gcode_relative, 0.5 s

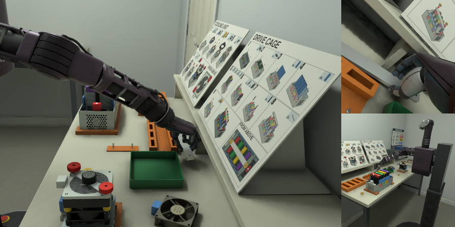R 688 -183 37, 20 0 -98, 98 0 20, 18, tips 12 23 104, 21 53 106, 6 54 105, -9 35 47, -18 35 43. Base. Camera 531 -954 458, 12 92 -37, 99 -10 6

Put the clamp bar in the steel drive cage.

G91 G1 X0.9 Y0.3 Z-2.9 A-0.1 B0.4 C0.0 S3.5
